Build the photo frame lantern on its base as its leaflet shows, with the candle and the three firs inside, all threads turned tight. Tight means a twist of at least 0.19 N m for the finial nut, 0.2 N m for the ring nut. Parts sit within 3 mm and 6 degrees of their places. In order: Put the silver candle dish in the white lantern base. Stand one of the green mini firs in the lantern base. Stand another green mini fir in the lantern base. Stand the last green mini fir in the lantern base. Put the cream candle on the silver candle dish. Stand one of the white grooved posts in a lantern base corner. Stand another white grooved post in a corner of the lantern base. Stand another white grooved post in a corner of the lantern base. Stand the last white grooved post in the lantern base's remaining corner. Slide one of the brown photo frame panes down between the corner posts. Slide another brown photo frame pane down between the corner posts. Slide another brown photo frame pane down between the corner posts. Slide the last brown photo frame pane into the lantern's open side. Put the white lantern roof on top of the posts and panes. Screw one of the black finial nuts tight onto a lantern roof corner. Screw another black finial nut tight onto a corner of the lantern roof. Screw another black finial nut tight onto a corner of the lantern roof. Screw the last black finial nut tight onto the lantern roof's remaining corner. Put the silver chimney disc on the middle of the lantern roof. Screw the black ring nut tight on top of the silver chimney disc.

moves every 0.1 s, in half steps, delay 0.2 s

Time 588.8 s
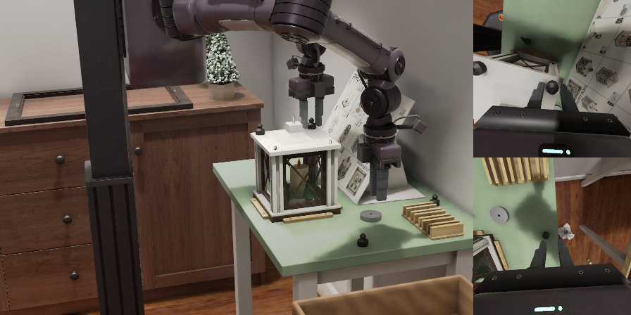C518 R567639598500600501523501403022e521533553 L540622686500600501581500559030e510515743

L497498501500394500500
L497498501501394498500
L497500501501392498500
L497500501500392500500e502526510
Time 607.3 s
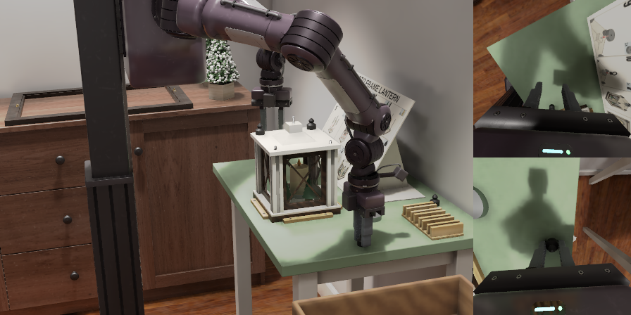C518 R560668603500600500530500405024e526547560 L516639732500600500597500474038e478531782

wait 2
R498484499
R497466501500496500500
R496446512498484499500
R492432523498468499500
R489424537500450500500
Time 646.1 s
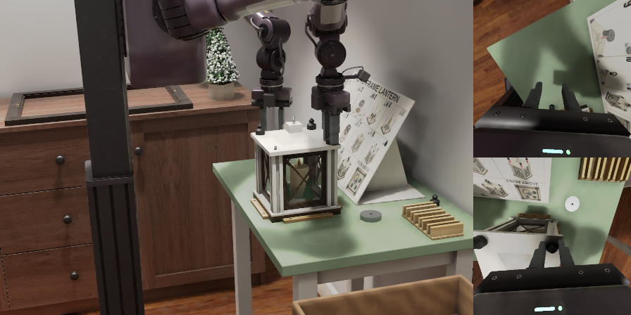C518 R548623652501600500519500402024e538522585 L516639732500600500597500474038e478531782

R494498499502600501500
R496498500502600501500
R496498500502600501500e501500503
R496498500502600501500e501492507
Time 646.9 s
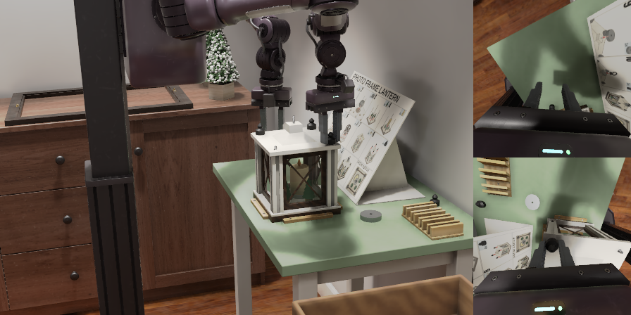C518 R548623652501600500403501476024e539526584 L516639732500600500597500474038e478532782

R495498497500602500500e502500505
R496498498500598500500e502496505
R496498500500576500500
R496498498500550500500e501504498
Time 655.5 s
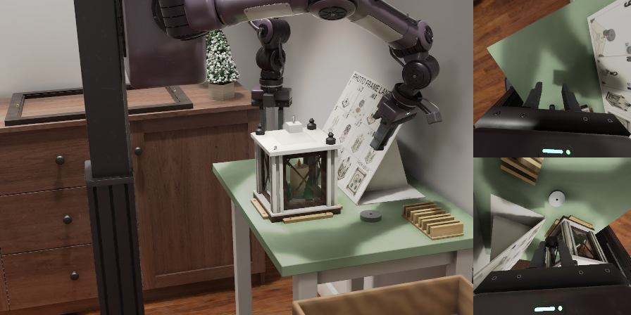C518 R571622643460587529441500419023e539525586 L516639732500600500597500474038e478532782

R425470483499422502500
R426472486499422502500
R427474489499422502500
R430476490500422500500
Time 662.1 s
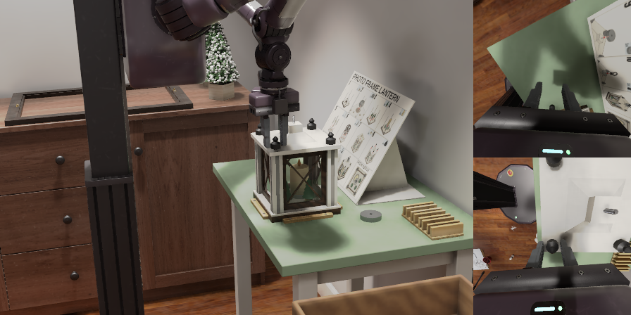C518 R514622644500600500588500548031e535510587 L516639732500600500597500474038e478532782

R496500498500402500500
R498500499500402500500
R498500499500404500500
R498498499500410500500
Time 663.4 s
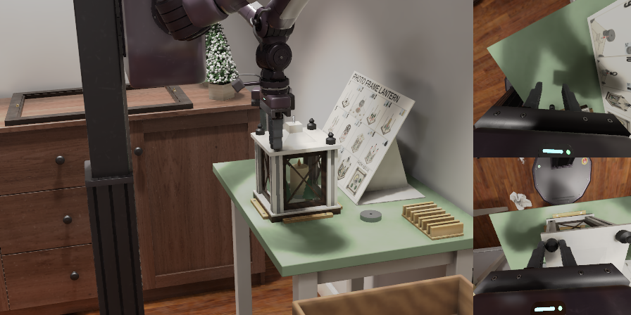C518 R514622644499600500480500598024e535509587 L516639732500600500597500474038e478532782

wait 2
R496498500500516500500
R496498500500538500500
R497498501500568500500e502506496
R497498501500594500500
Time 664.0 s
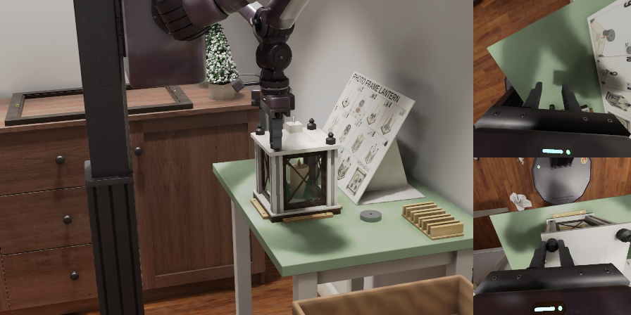C518 R514622644500600500489500599023e535510587 L516639732500600500597500474038e478532782

R497498501501606498500
R497498501501608498500
R497498501502610501500e501514489
R497498501502610501500
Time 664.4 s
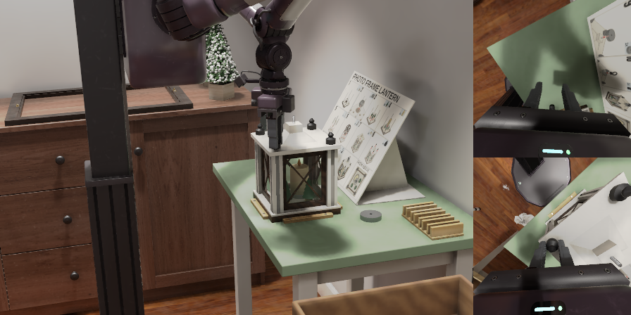C518 R514622644500600500556500583023e536513586 L516639732500600500597500474038e478532782

R497498501501608498500
R497498501501608498500
R497498501503608499500e500514491
R497498501503608499500
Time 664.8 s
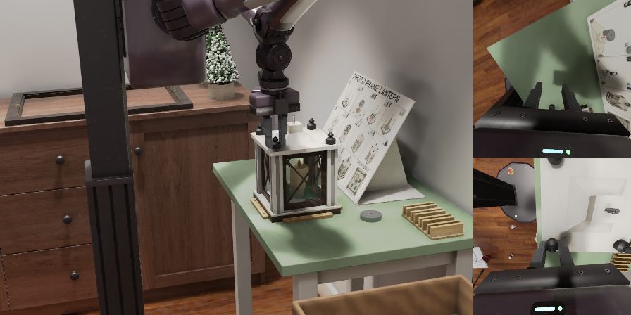C518 R514622644500600500599500514023e537517584 L516639732500600500597500474038e478532782

R497498501500608500500
R497498501500608500500e503514495
R497498501501608498500
R497498501501608498500
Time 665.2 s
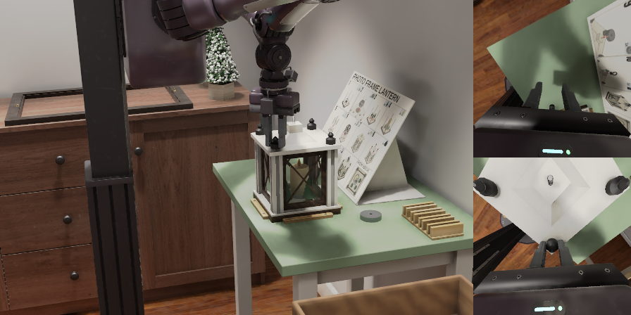C518 R514622644500600500577500437023e537520582 L516639732500600500597500474038e478532782

R497498501502608501500e499512493
R498498499502608501500
R498498499501608498500
R498498499501608498500e500512496
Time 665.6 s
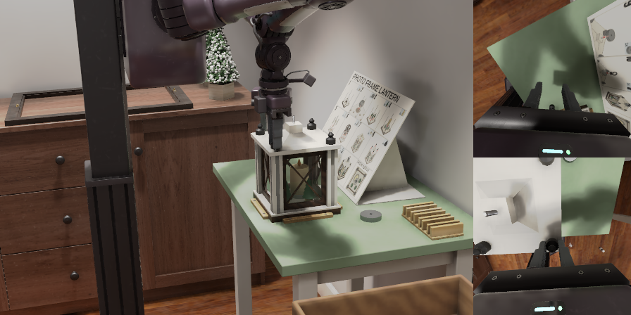C518 R514622644500600500506500400023e537523581 L516639732500600500597500474038e478531782

R498498499502608501500
R498498499502608501500
R498498499501608498500e501508494
R498498499501608498500e500486504
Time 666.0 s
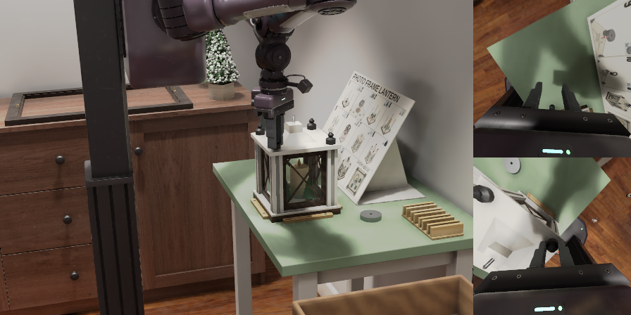C518 R514622644500600500430499428023e537526580 L516639732500600500597500474038e478532782

R498498499500608500500e499484506
R498498499500608500500
R498496499501608498500
R498496499501608498500e501510494
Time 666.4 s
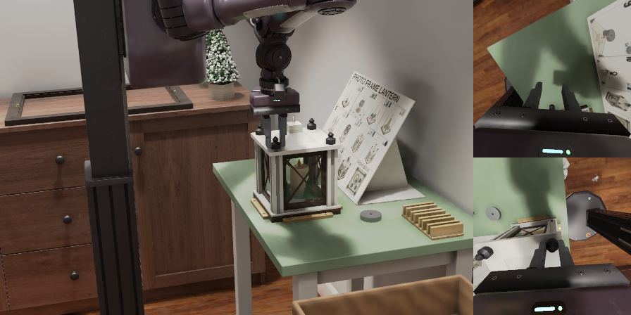C518 R514622644500600499400500503023e537525580 L516639732500600500597500474038e478532782

R498496499501608498500
R498496499500600500500
R498496499500562500500e499502497
hold
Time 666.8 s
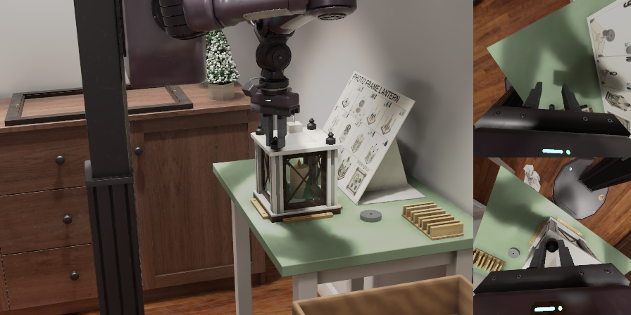C518 R514622644500600500434500575023e537528579 L516639732500600500597500474038e478531782

hold
hold
hold
hold
hold
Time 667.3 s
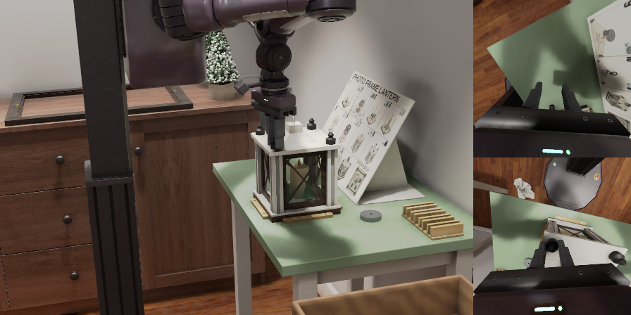C518 R514622644500600500449500586023e537528580 L516639732500600500597500474038e478532782

R496494500
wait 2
R496494500500500500510
R496494500500502500508
hold
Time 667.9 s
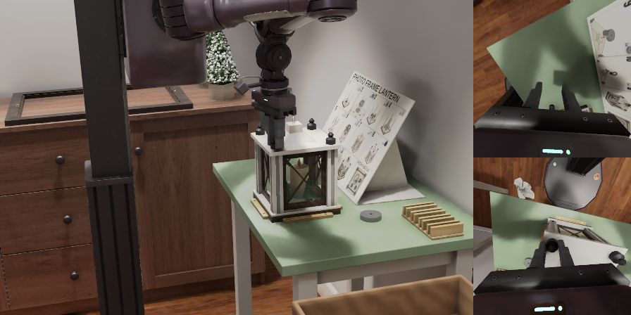C518 R514622644500600500449500586023e538528580 L516639732500600500597500474038e478532782

hold
hold
R499498497
R501500498500490500500
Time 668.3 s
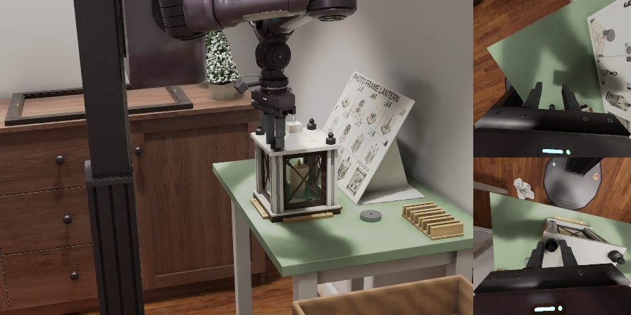C518 R514621644500600500449500586031e538527580 L516639732500600500597500474038e478532782

R499502497500474500500
R499502497500450500500
R498500499500420500500e500490500
R498498499500400500500
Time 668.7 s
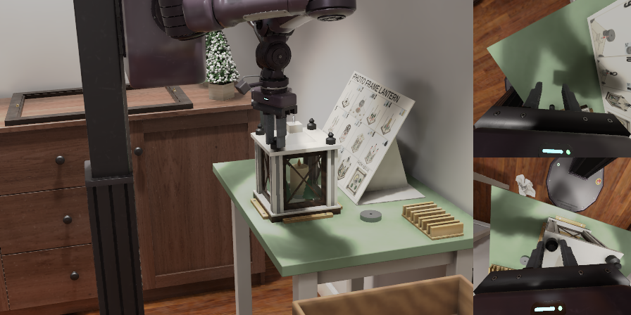C518 R514622644500600500432500573031e537527580 L516639732500600500597500474038e478532782

R496498498500394500500
R496500498500394500500e499486506
R498500499500396500500
R498498499500394500500
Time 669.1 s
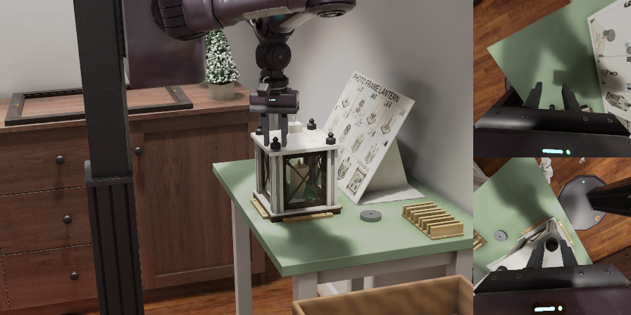C518 R514622644500600500400500504031e537525580 L516639732500600500597500474038e478532782

R498498499500394500500e499486506
R498498499500394500500
R499498497501394498500
R499500497501394498500e497486505
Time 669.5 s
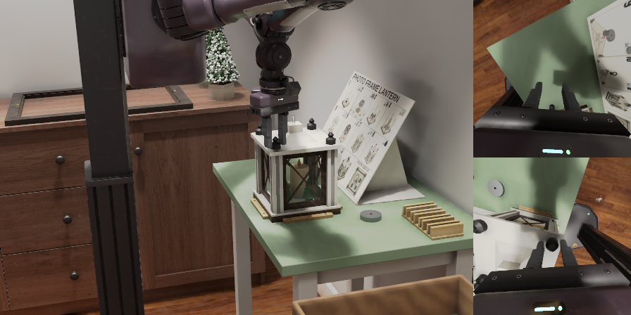C518 R514622644499600500429499430031e537521582 L516639732500600500597500474038e478531782

R498500499498394499500
R498498499498394499500
R498498499500394500500
R498500499500396500500e497484505
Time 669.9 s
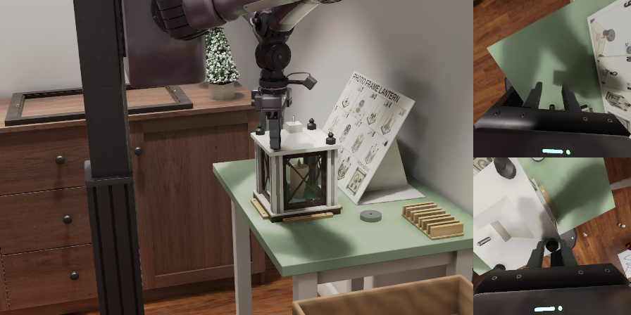C518 R514622644500600499502499400031e537519583 L516639732500600500597500474038e478531782

R496500498500396500500
R496498498500394500500
R498498499500394500500e497484505
R499500497500394500500
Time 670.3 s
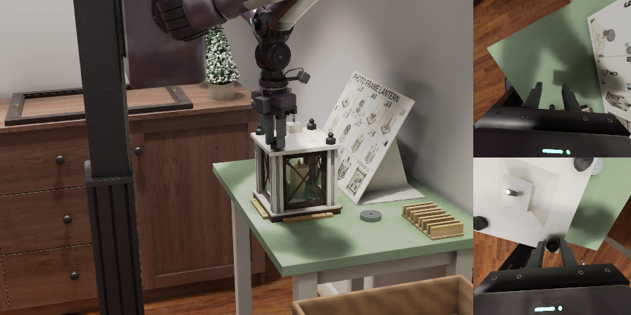C518 R514622644500600500574500433031e537516584 L516639732500600500597500474038e478532782

R498498499500394500500
R496498498500394500500e496484507
R498500499500394500500
R499500497500394500500
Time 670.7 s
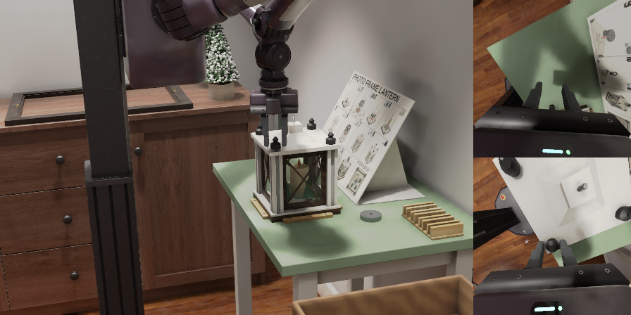C518 R514622644500600500600500508031e536512586 L516639732500600500597500474038e478531782

R498498499500394500500e501508494
R498498499500394500500
R498500499500394500500
R499500497498394499500
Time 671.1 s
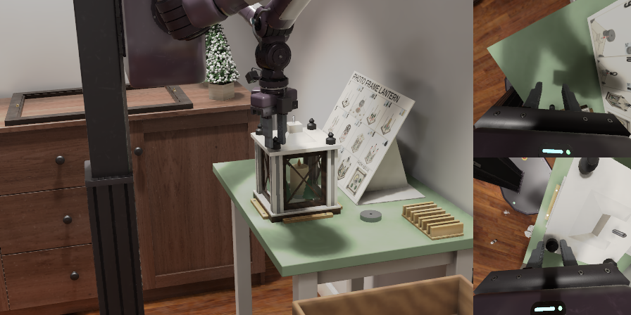C518 R514622644500600500562500578031e536512586 L516639732500600500597500474038e478531782

R498498499500394500500
R498498499500418500500e496484507
R496500498500462500500
hold
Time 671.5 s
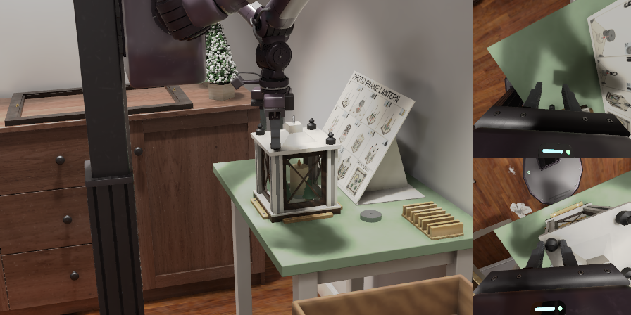C518 R514622644500600500493500600031e535508588 L516639732500600500597500474038e478531782

hold
R499498497500500500482
hold
hold
hold
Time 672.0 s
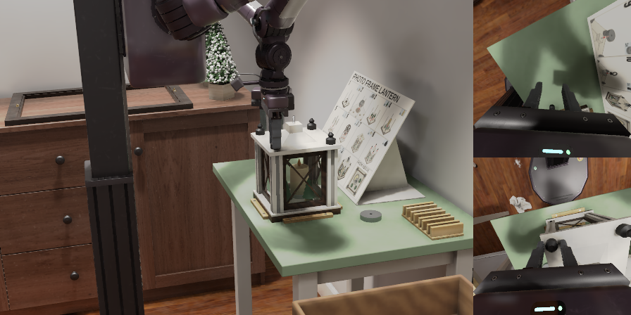C518 R514622644500600500489500599031e535508588 L516639732500600500597500474038e478531782

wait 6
R497502501
hold
hold
R497502501500518500500
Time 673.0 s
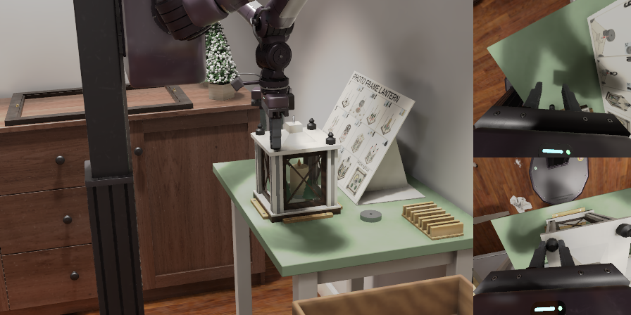C518 R514622644500600500489500599024e535508588 L516639732500600500597500474038e478531782

R497502501500538500500
R497502501500566500500
R497502501500590500500
R497502501501602498500e504516493
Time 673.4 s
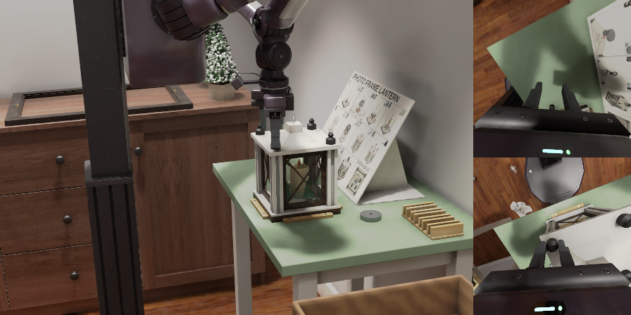C518 R514622644500600500518500598024e535510587 L516639732500600500597500474038e478531782

R497502501501604498500
R497502501502604501500
R497502501502604501500e503516490
R497502501503604499500
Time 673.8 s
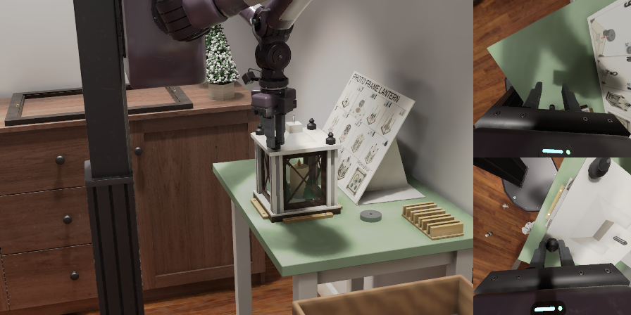C518 R514622644500600500582500558024e536513585 L516639732500600500597500474038e478532782

R497502501501604498500
R497502501500606500500
R497502501503606499500e502516492
R497502501503604499500
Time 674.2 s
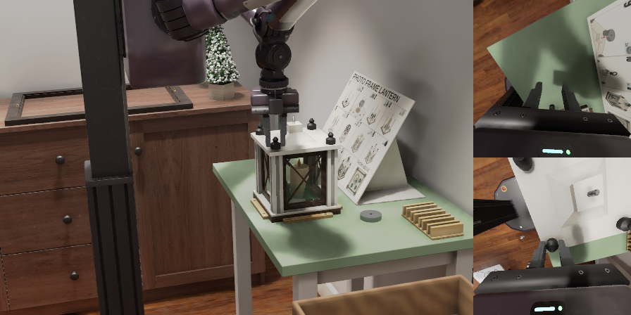C518 R514622644500600499598500482024e537517584 L516639732500600500597500474038e478532782

R497502501500604500500
R497502501500604500500
R497502501502604501500e500512496
R497502501503604499500
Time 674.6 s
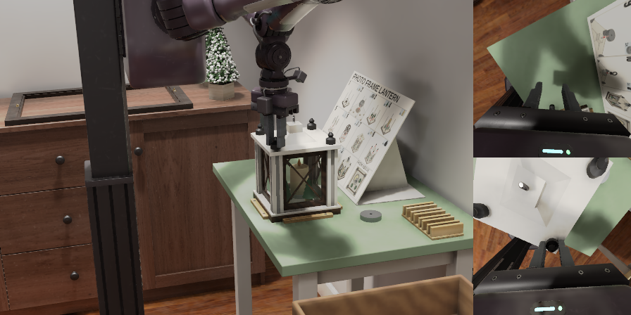C518 R514622644500600500556500417024e537520582 L516639732500600500597500474038e478532782

R497502501501604498500
R497502501502606501500
R497502501502606501500e501514494
R497502501502604501500
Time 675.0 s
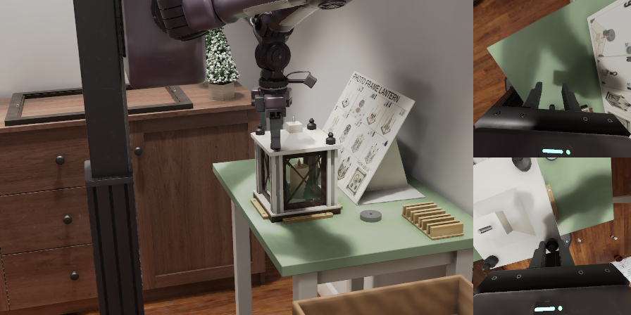C518 R514622644500600500481500402024e537523581 L516639732500600500597500474038e478532782

R497502501502604501500
R497502501501604498500e502512496
R497502501501604498500
R497500501502604501500e498506495
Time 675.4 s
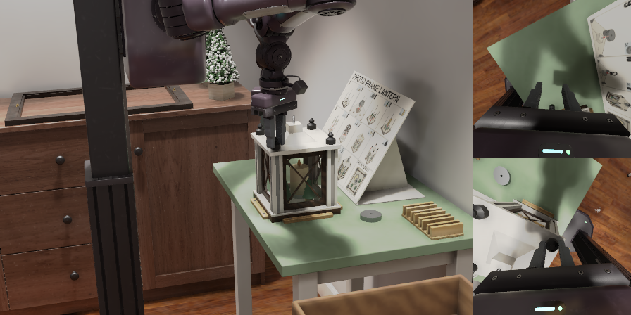C518 R514622644500600499416500445024e538525581 L516639732500600500597500474038e478532782

R497500501503604499500e499488497
R497500501503604499500
R497500501500604500500e501506498
R497500501500602500500
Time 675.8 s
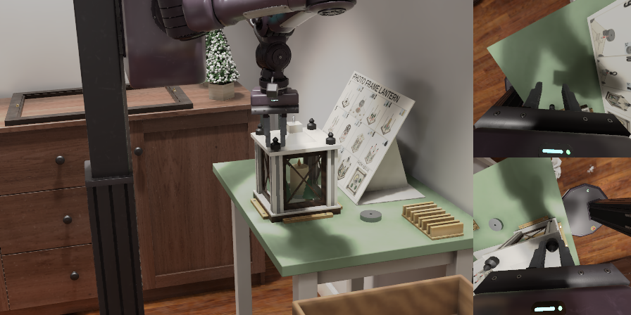C518 R514622644500600500402500521024e537525580 L516639732500600500597500474038e478531782

R497500501501596498500
R497500501501560498500e501506498
hold
R497500501500502500500
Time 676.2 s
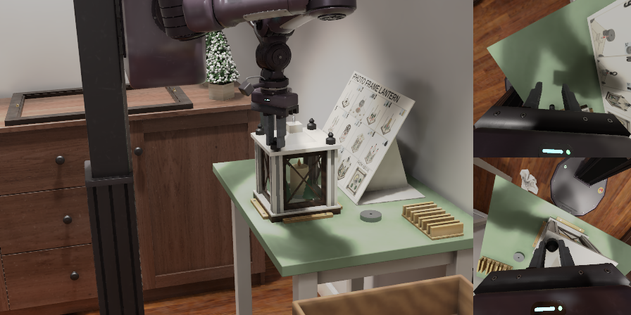C518 R514622644500600500435500576024e537527580 L516639732500600500597500474038e478532782

hold
R497500501500500500510
R497500501500500500507
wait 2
R498500499500496500500
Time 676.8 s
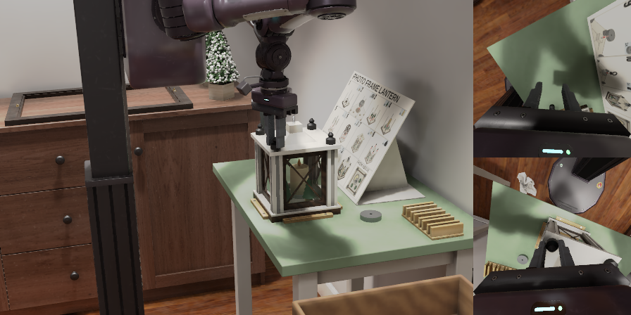C518 R514622644500600500436500577029e538527580 L516639732500600500597500474038e478532782

R499500497500482500500
R499500497500464500500
R499500497500436500500
R496500498500410500500e500486504
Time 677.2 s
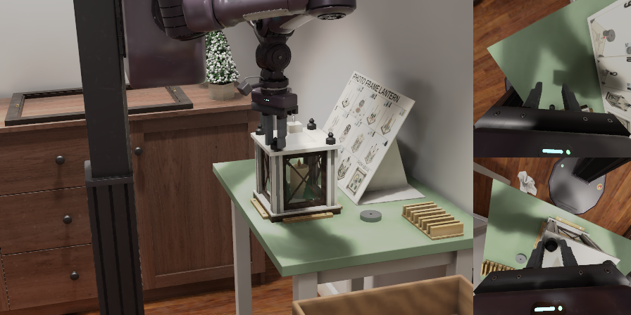C518 R514622644500600500429500570031e538527580 L516639732500600500597500474038e478532782

R496500498500400500500
R498500499500398500500
R498498499500396500500e500486504
R498498499500396500500
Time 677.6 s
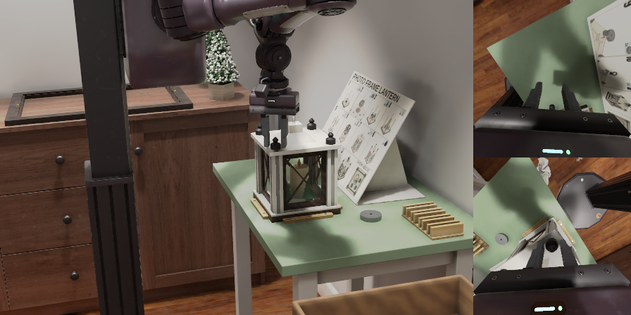C518 R514622644500600500401500510031e537525581 L516639732500600500597500474038e478532782

R498500499500396500500
R499500497501398498500e497486501
R498498499501398498500
R496498498500396500500
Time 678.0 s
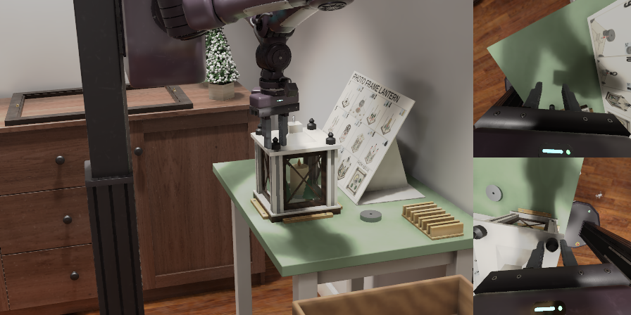C518 R514622644500600500423500436031e537521582 L516639732500600500597500474038e478532782

R498500499498396499500e501486507
R498500499500398500500
R498498499500398500500
R499498497500396500500e496482507
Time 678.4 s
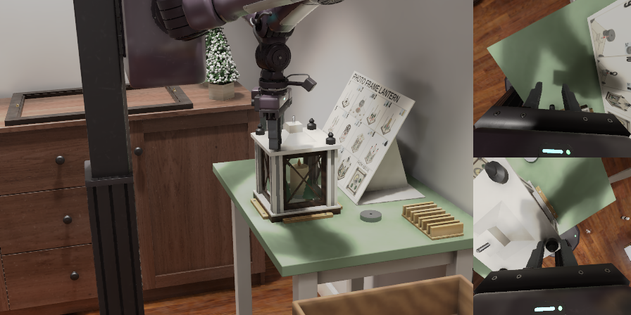C518 R514622644500600500492500400031e537518583 L516639732500600500597500474038e478532782

R498500499500396500500
R498500499500398500500
R498498499500398500500e497486505
R496498498500396500500
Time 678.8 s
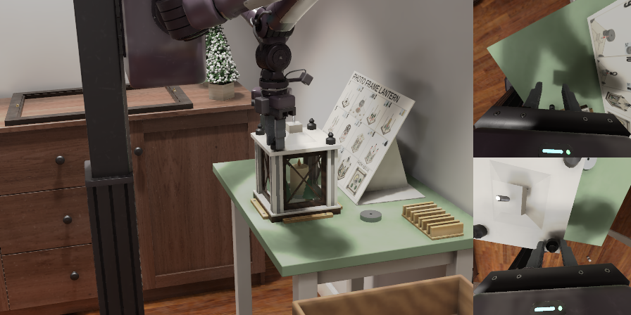C518 R514622644500600500565500424031e537515585 L516639732500600500597500474038e478532782

R496500498500396500500
R498500499500398500500e498484508
R499498497500398500500e499500497
R498498499500398500500
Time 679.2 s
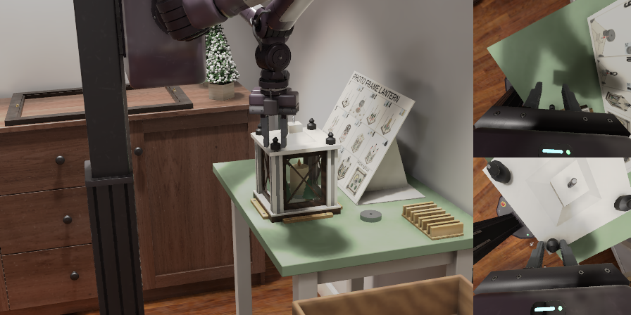C518 R514622644500600500600500494031e536512587 L516639732500600500597500474038e478532782

R498500499500398500500
R499500497500396500500
R498500499500396500500e501504498
R498498499500396500500e502512492
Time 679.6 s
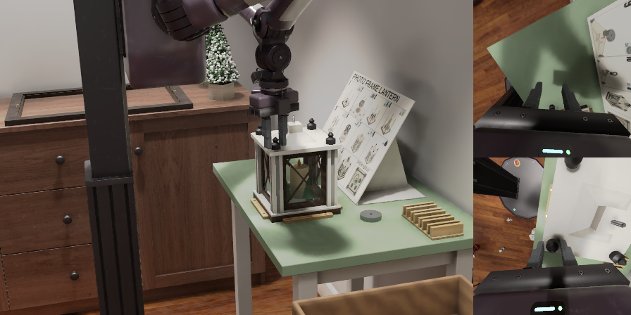C518 R514622644500600500575500566031e536511587 L516639732500600500597500474038e478532782

R498498499500398500500
R499500497500404500500
R496500498500440500500
hold
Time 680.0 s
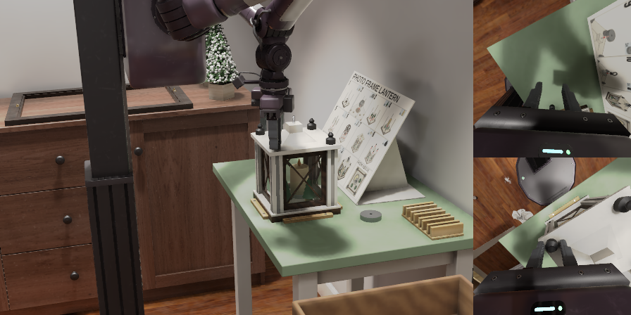C518 R514622644500600500506500600031e536512586 L516639732500600500597500474038e478532782

hold
R499498497500500500482
hold
hold
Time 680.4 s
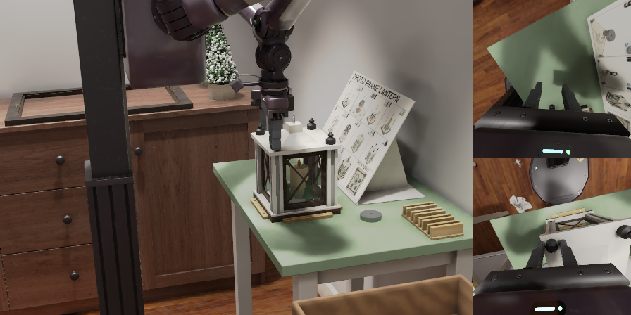C518 R514622644500600500488500599031e536511587 L516639732500600500597500474038e478532782

R498500499
hold
hold
hold
